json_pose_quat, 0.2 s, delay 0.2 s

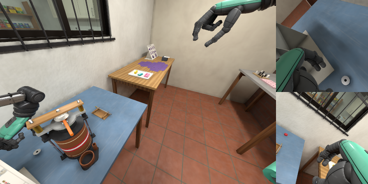R 433 -374 548, 28 20 -94, 77 54 35, 30, tips 15 24 124, 24 69 126, 6 69 125, -10 40 66, -22 39 59. L 513 366 139, 0 0 -100, 60 -80 0, 48, tips 15 -15 124, 24 -78 125, 6 -78 125, -10 -40 66, -21 -39 60. Base. Head -19 27. Camera 145 -29 569, 78 -29 -56, -32 -95 4
{"right": {"position": [0.433, -0.374, 0.548], "rotation": [0.081, 0.455, 0.873, 0.156], "gripper": 0.030, "thumb": [0.015, 0.024, 0.124], "index": [0.024, 0.069, 0.126], "middle": [0.006, 0.069, 0.125], "ring": [-0.010, 0.040, 0.066], "little": [-0.022, 0.039, 0.059]}, "left": {"position": [0.513, 0.366, 0.139], "rotation": [0.001, -0.949, -0.314, 0.000], "gripper": 0.048, "thumb": [0.015, -0.015, 0.124], "index": [0.024, -0.078, 0.125], "middle": [0.006, -0.078, 0.125], "ring": [-0.010, -0.040, 0.066], "little": [-0.021, -0.039, 0.060]}, "base": [0.000, 0.000, 0.000], "head": [-0.327, 0.474]}

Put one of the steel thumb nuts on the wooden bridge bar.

{"right": {"position": [0.434, -0.375, 0.548], "rotation": [0.080, 0.455, 0.873, 0.157], "index": [0.023, 0.070, 0.126], "ring": [-0.010, 0.040, 0.065], "little": [-0.021, 0.039, 0.059]}, "left": {"position": [0.513, 0.374, 0.055], "rotation": [0.000, -0.902, -0.432, 0.000], "little": [-0.021, -0.039, 0.059]}}
